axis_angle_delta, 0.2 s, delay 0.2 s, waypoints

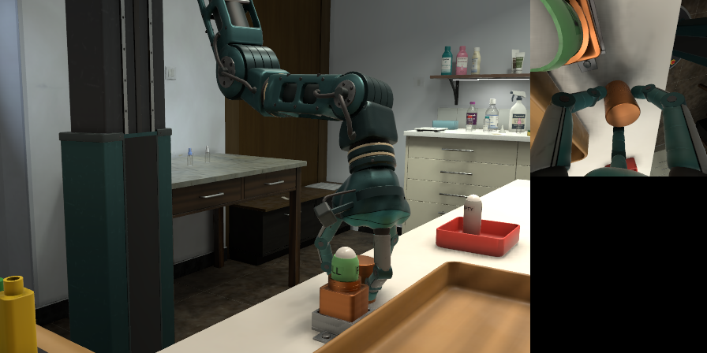R 452 -215 31, -13 18 -97, -57 79 22, 42, tips 0 -29 153, 26 15 152, -25 14 153. Base. Camera 610 -915 274, -39 91 -15, 92 40 1

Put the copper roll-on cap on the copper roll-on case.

position: 0.0 0.0 2.4; rotation: 0.08 -0.98 -0.16 0.2; gripper: 2.5; thumb: 0.0 1.8 -0.7; index: -2.2 -1.3 -1.0; middle: 2.2 -1.3 -1.1
base: 0.0 0.0 0.0
